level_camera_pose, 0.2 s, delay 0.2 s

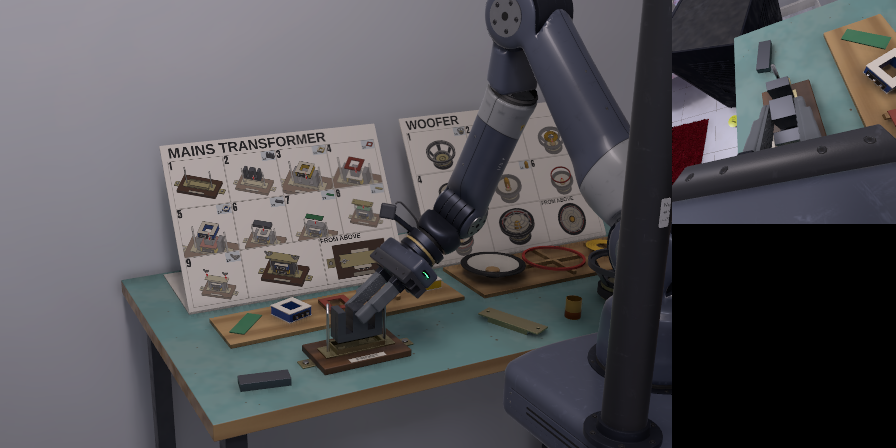R 33 613 1333, -72 60 -33, -42 0 91, 28. Base. Camera 689, 0 33 94, 100 0 0
R508653583428560467458500591028 B500500500

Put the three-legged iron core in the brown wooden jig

R508656583427560467458500591017
